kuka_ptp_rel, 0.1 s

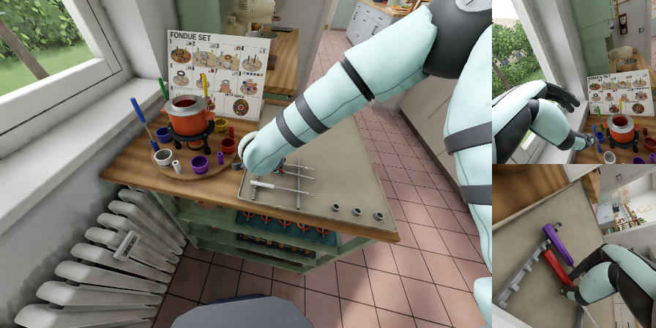R joints 136 35 -132 113 105 -85 145, 508 -160 20, -9 -34 -94, 89 -45 8, 1, tips 13 29 104, 13 50 105, 6 37 56. L joints 133 90 -45 110 141 -124 126, 396 226 486, 36 -42 -83, -92 -33 -23, 45, tips 12 -10 104, 20 -67 105, 6 -68 105. Torso joints 165. Base. Head -6 36. Camera 198 -8 425, 64 -9 -76, -11 -99 3

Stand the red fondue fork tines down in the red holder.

R: PTP_REL {A1 0.06, A2 0.12, A3 -0.03, A4 0.07, A5 -0.01, A6 0.01, A7 -0.06}
R: GRIP(0.0)
L: GRIP(44.9)
